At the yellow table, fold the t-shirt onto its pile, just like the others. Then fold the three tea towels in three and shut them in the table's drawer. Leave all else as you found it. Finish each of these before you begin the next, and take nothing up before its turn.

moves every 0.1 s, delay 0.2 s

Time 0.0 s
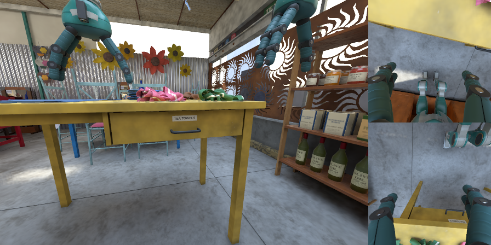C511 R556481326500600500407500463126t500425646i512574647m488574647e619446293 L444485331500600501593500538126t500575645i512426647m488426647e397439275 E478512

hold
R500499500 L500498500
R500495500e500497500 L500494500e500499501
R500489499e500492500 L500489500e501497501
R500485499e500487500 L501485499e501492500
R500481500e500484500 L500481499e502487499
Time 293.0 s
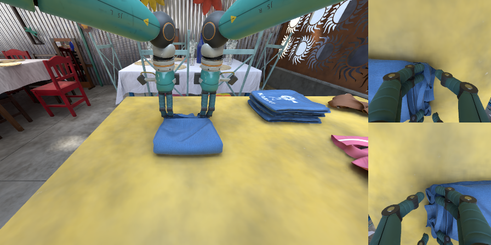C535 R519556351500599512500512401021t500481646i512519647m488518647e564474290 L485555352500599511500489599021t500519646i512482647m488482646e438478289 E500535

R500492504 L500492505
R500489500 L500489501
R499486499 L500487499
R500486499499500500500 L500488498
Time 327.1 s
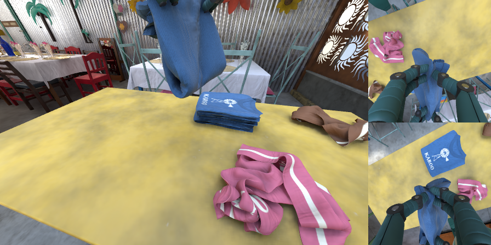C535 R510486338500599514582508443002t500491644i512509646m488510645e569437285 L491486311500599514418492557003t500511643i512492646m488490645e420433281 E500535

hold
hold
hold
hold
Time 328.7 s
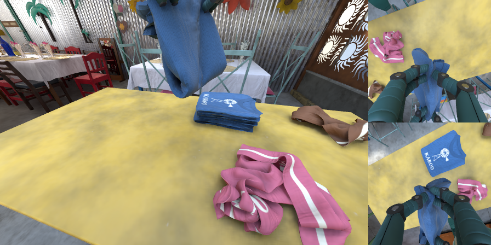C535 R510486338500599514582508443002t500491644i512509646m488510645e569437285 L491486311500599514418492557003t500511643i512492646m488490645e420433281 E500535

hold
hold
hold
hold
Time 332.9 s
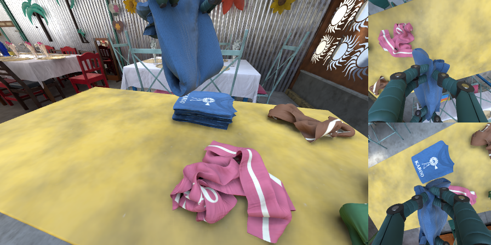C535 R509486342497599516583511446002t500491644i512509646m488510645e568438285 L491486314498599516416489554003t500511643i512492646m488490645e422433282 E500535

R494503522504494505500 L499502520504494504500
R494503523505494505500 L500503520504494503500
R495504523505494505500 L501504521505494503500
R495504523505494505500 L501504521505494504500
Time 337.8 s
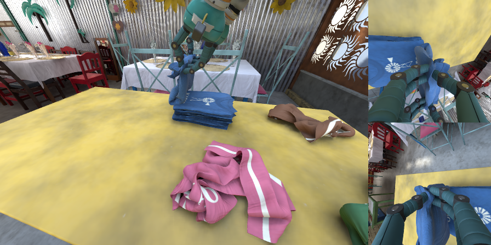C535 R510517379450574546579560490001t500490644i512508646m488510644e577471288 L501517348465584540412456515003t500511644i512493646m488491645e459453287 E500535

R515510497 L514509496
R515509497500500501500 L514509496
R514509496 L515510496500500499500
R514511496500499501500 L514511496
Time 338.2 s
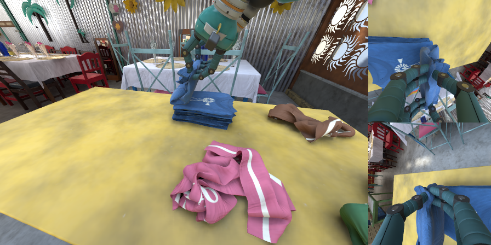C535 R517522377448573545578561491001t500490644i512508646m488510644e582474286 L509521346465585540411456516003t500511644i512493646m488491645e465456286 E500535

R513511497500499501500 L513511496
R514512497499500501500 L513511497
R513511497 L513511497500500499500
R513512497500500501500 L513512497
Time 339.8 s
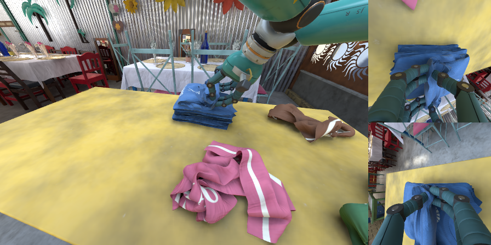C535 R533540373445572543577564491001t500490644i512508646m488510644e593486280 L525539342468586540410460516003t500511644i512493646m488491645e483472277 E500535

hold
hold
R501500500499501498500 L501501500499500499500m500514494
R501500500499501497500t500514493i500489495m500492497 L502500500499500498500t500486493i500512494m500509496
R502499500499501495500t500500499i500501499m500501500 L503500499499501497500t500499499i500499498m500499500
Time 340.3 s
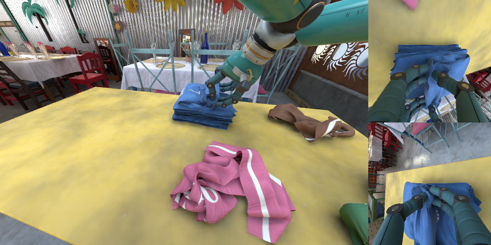C535 R533540373447573543577563490001t500490644i512508646m488510644e593485280 L525540342469587539410460517003t500511644i512493646m488490645e483472277 E500535

R503500499498501493500t500491501i500510501m500508502 L504500499499501496500t500508501i500490500m500492501
R505499498497501492500t500489502i500511501m500509502 L505500499499501495500t500509502i500489500m500491501
R506499498497501490500t500490502i500510501m500509502 L506500499498501494500t500509502i500490501m500492501
R506499498497501490500t500495501i500504500m500504501 L506500499498501493500t500507502i500495501m500496501
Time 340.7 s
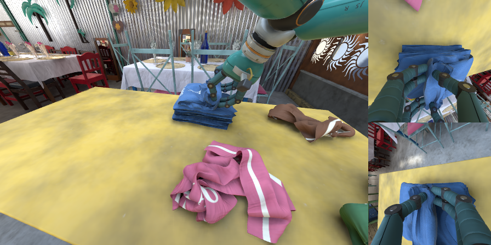C535 R535540373454578542583555488015t500483645i512516646m488516646e592481281 L527540341474589538408465519016t500517644i512485646m488484646e481471279 E500535

R505500498497502490500t500499500m500501500 L507500498498501493500i500499500m500499500
R506501498497502489500t500501500i500499500 L508500498498501493500
R507500498497502489500 L508501498498501493500
R509500498497501490500 L508501498498501493500t500499500
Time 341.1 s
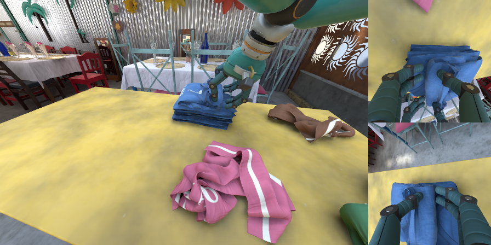C535 R538540372470587539591539483023t500479646i512519647m488519647e590476283 L531540340485592535405477521026t500524646i512481646m488481646e478470281 E500535

R509501498497501491500 L509500498499501493500
R510501497498501493500 L511500497499501494500t500498499
R510500497498501494500 L511501497499501496500t500498499
R511500497498501495500 L512501497500501496500
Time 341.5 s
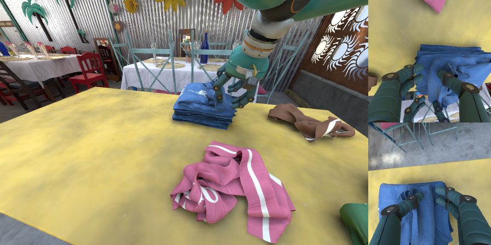C535 R543540370482591536594526480022t500480646i512519647m488519647e588473284 L535540339494594534404486523024t500522646i512481646m488481646e475470282 E500535

R511501497499501495500 L512501497500500496500t500499500
R511501497499501495500 L511501497500500497500t500499500
R511501498499501495500 L511501497500501497500
R511501498498501495500 L511500498500501496500
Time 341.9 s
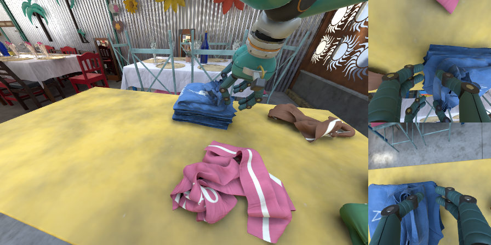C535 R547540369489593535596520478022t500480646i512519647m488519647e589471284 L539540338499594534403490523023t500521645i512481646m488481646e477470281 E500535

R511501497498501495500 L511501497500501496500
R510500497498501494500 L511501497500501495500
R509500497498501493500 L509500497499501494500
R505496498499500495500 L505495498499501495500
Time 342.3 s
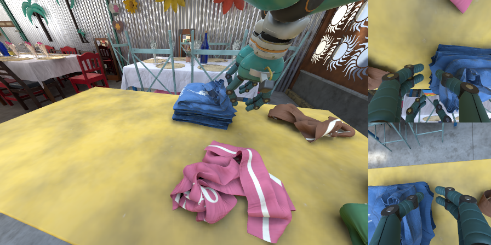C535 R553540368498595532597510476022t500480646i512519647m488519647e588470284 L545541337506594533403498525023t500520645i512481646m488481646e478471281 E500535

R503491498 L502490498
R502488499 L501488499500500499500
R500488499 L501488499500500499500
R500488499 L500489499
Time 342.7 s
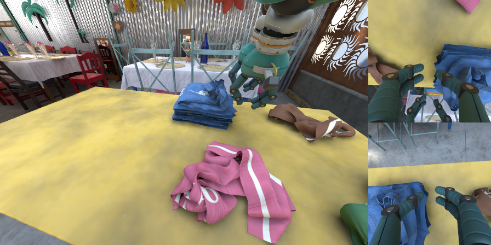C535 R554537367501595532597507476022t500480646i512519647m488519647e589467284 L546537336510594533403501526023t500520645i512481646m488481646e475469282 E500535

R500488500 L500488500500500499500
R500488500 L501488500
R500488499 L501488500
R500489499 L500490500499500500500
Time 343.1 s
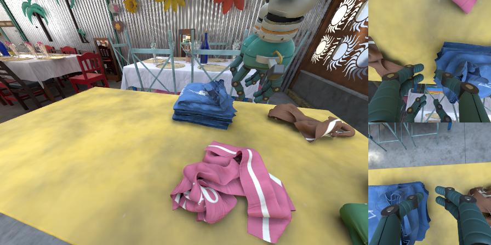C535 R554532367501595532597507476022t500480646i512519647m488519647e590465284 L546532336511594533403503526023t500520645i512481646m488481646e474466283 E500535

R500492500 L499492500
R500494501 L499494501500500499500
R500496501 L500496500
R500498500 L500498500
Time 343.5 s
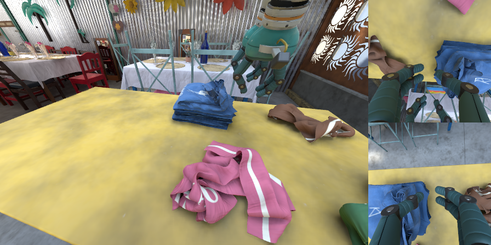C535 R554528367501595532597507476022t500480646i512519647m488519647e590463284 L546528336512594532403503526023t500520645i512481646m488481646e473464283 E500535

hold
hold
hold
R499498500499503501500t500492500i500508500m500508500 L497498500500502500500t500495500i500504500m500504500
R498497499499506502500t500486500i500514500m500514500 L493497501501505501500
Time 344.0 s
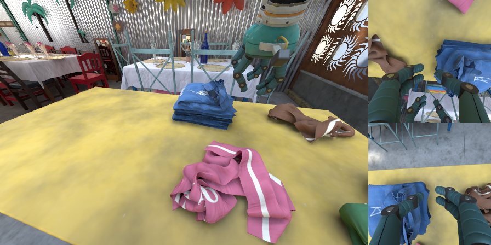C535 R554528367501595532597507476022t500480646i512519647m488519647e590463284 L546528336512594532403504526023t500520645i512481646m488481646e473464283 E500535

R496496498498510504500m500512500 L487496503501509501500t500495500i500504500m500504500
R495496497497513505500 L484495504501512501500t500495500i500505500m500504500
R493495498497514506500 L481494504502513501500t500495500m500504500
R492495498497515506500 L480495504502514501500t500495500i500505500m500504500
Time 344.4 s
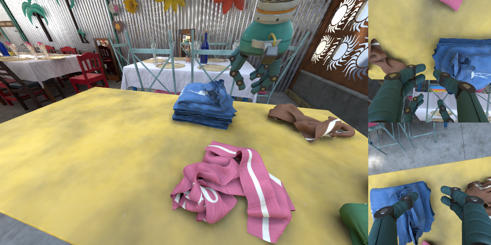C535 R553526366500596529592511463048t500466646i512532647m488532647e589462284 L541526337515593532407502537012t500514645i512485646m488485646e466462286 E500535

R492495497496516506500 L480496505502515501500t500495500i500505500m500504500
R491495498496516507500 L481496505502514501500t500495500i500505500m500504500
R490496499497516507500 L481497505502514501500t500495500i500505500m500504500
R489497498497515506500 L481498506502515501500t500497500i500505500m500504500
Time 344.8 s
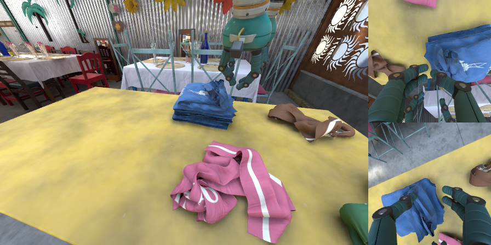C535 R549524365497597525579517442050t500466646i512533647m488533647e586461285 L533524339520593532417499556001t500508645i512491647m488490646e454461289 E500535

R488498498497515506500 L480498506502515501500m500504500
R488498499497516507500 L480498506502514501500t500498499i500502499m500501499
R488499499497516507500 L481499506502514501500t500490495i500508496m500507497
R488499498496515506500 L481500506502514501500t500481490i500514493m500513494
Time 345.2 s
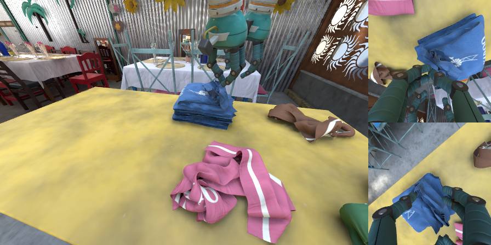C535 R544523364493597522561521424050t500466646i512533647m488533647e584462286 L525523341526592530432495573000t500505645i512495647m488494646e443461290 E500535

R486500499496515506500 L479501507503515500500t500481489i500515492m500514493
R484501499496516506500 L478501508505515500500t500488494i500510496m500508497
R482502499495516506500 L476502508506515500500t500496498i500504498m500503499
R481501500495515506500 L476502509506515500500t500501500i500499500m500498500
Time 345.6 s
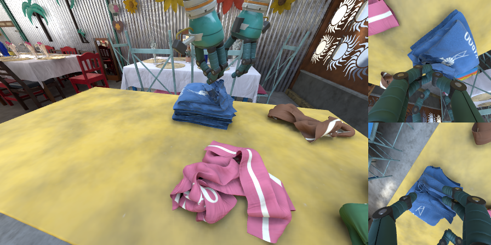C535 R538523364489598518539521411050t500466646i512533647m488533647e580462287 L516523344531591528450490586000t500501644i512497646m488496645e433463290 E500535

R478502500495515506500 L475504510506515500500t500501500m500499500e475504496
R477504500495515506500 L475505510506515500500i500501500e477505496
R477504500496515506500 L476506510506515500500e478508495
R478504500496516506500 L478506510506515499500e481510495
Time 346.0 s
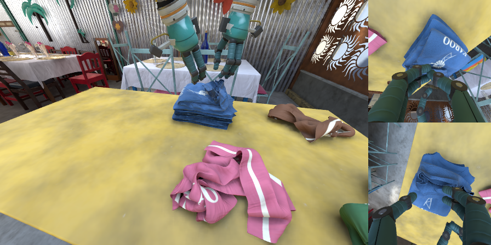C535 R527524364483598514513516402050t500466646i512533647m488533647e572464289 L504525349538588529473481594000t500503644i512495646m488494646e422465288 E500535

R479504500495516506500 L480507509506515499500
R480506500495515506500 L483508508506516500500
R482507500495515506500 L487510507506516500500
R484507501496515506500 L490511506506515500500m500501500
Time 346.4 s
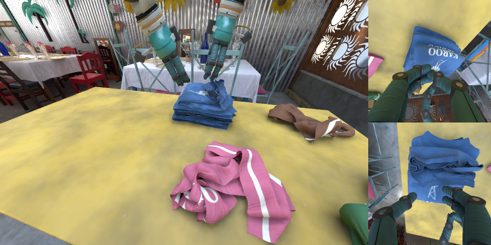C535 R518526364478597512488510401050t500466646i512533647m488533647e565466290 L496528352546585527495472596000t500503644i512495646m488494646e416469286 E500535

R486509501497510504500 L495515504505512501500
R488513502498505502500 L499520502504509501500
R491515502498502501500 L502524501504506501500
R494514502 L503524501503504501500
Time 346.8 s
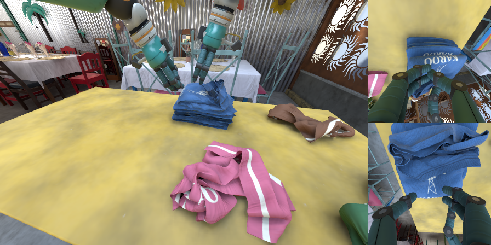C535 R513530364475596511475505403050t500466646i512533647m488533647e559469290 L494534354549584525510467594000t500503644i512495646m488494646e415475286 E500535

R496511502 L503519500502503501500
R498508501 L502513500t500490495i500508496m500507497
R499504500 L501507500t500481489i500515492m500514493
Lt500478486i500518490m500517491
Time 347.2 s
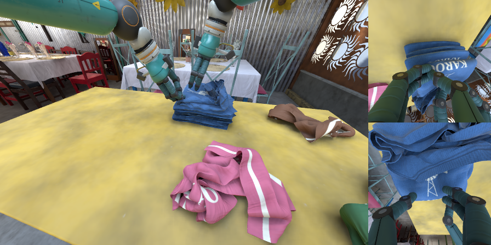C535 R511535365474596511474504403050t500466646i512533647m488533647e554472290 L495542354549583525515464592000t500502644i512497645m488496645e417480285 E500535

Lt500480487m500515492
Lt500481488i500516492
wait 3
R500499501
hold
hold
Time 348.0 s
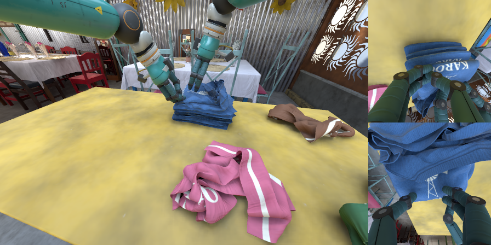C535 R511535365474596511474504403050t500466646i512533647m488533647e554472290 L495542354549583525515464592000t500499643i512498645m488498644e417480285 E500535

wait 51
R500502500 L500502500
R500504500
R500507500 L500503500
R500509501 L501504500
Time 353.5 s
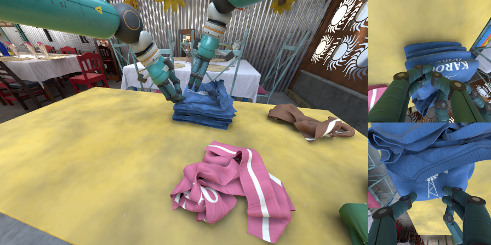C535 R511536365474596511474504403050t500466646i512533647m488533647e553472290 L495543354549583525515463592000t500499643i512498645m488498644e417480285 E500535

R500510501 L501504500
R500509501 L501505500
R500507501
R500504501 L501505499
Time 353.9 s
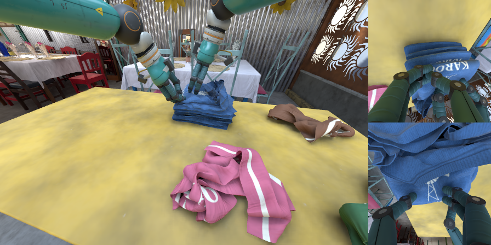C535 R511540365474596510474504403050t500466646i512533647m488533647e552475289 L495543354549583525515463592000t500499643i512499645m488498644e417481286 E500535

R500502501
R500501501 L501505500
hold
hold
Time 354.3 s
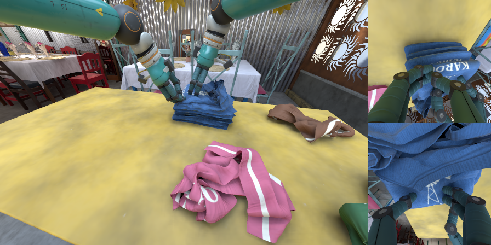C535 R511541365474596511474504403050t500466646i512533647m488533647e551475289 L495543354549583526515463592000t500499643i512499644m488498644e417481286 E500535

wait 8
Ri500500499
hold
R500501501
hold
Ri500500501
hold
R502501501
R504501500
R506501499
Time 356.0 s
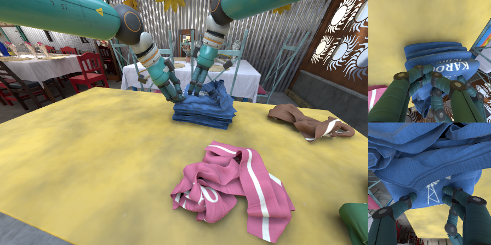C535 R511541365474596511474504403050t500466646i512533647m488533647e551475289 L495543354549583525515463592000t500499643i512499644m488498644e417481286 E500535

R509501499
R511502498499500499500
R512502498
R513502498500500499500
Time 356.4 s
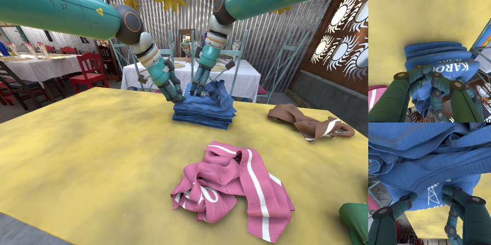C535 R514541364475596510474504403050t500466646i512533647m488533647e556475290 L495543354549583525515463592000t500499643i512499644m488498644e417481286 E500535

R514501497500500499500
R515501497
R515502497499500499500i500500499
R514502497499500498500t500500499
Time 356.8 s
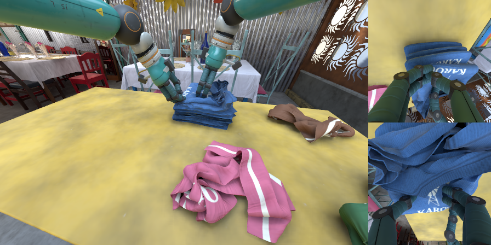C535 R520541363476597510474504403050t500466646i512533647m488533647e564475290 L495543354549583525515463592000t500499643i512499644m488498644e417481286 E500535

R514501497
R514501498500500499500
R514501498500500499500t500499500
R515501498
